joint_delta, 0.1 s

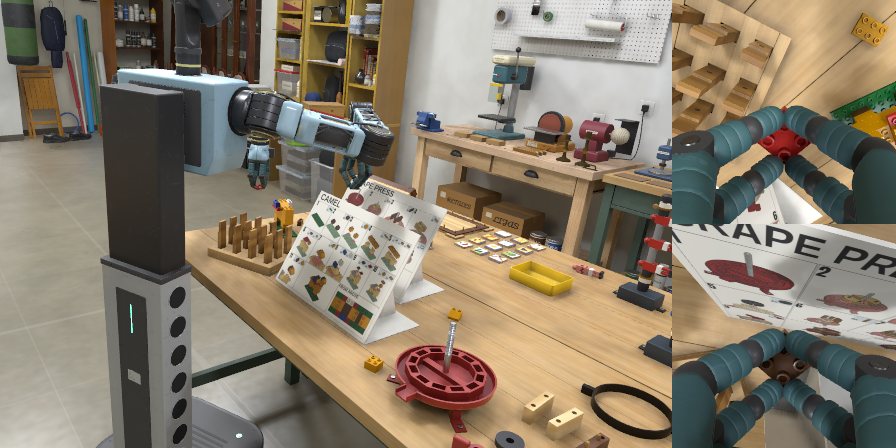R joints 66 54 -63 97 77 -98 139, 498 -281 1050, 1 0 -100, -19 -98 0, 0, tips 20 -7 130, 19 8 130, -19 7 129, -19 -8 130. L joints 79 25 -91 101 79 -87 -81, 426 39 1001, 0 0 -100, 92 39 0, 0, tips 19 7 130, 19 -8 130, -19 -8 130, -19 8 130. Torso joints 807. Base. Camera -1050 -1022 1501, 84 43 -33, 48 -87 7

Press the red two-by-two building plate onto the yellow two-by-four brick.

R500502500502500500501500t499509496i500483491m500485492r500517491 L500500500501500500501500t499490495i500516491m500517491r500484491 B520517564
